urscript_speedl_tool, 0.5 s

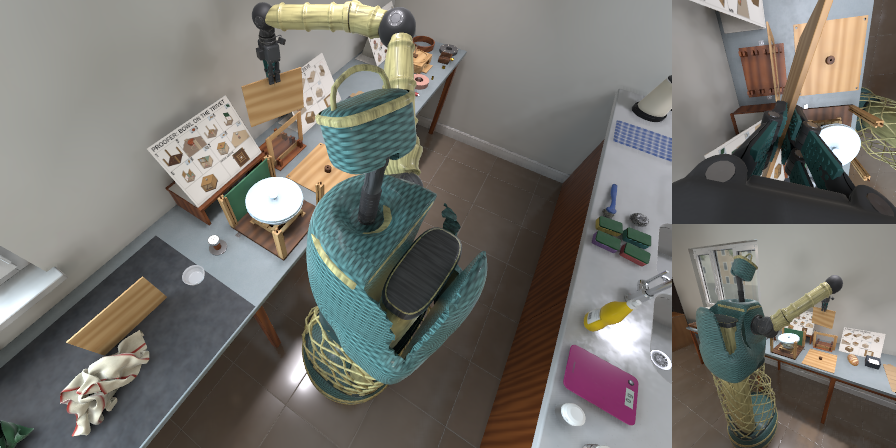R -245 741 1229, -1 100 1, 56 1 -83, 6. Base. Camera 1237, 2 83 56, 100 -2 0

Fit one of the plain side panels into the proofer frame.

speedl(in_tool([-0.045, 0.156, -0.021, 0.00, 0.00, 0.71]), a=5)
rq_move(255)
set_base([0.000, 0.000, 0.000])
